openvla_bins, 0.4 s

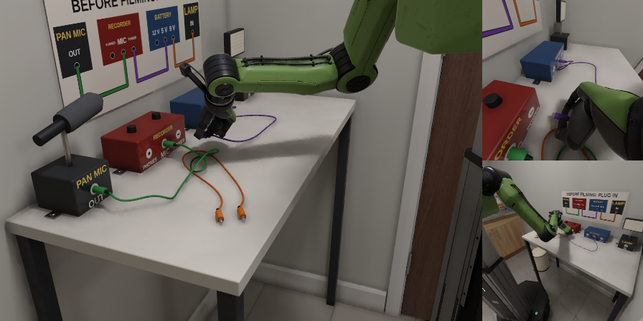R -93 -52 1068, -46 78 43, 45 -22 87, 0, tips 18 37 106, 18 59 108, 7 45 63, -10 43 57. Base. Camera 419, -2 -91 -41

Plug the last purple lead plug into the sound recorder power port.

128 128 128 128 128 128 0 128 128 128 128 128 128 128 128 128 128 128 128 134 128 129
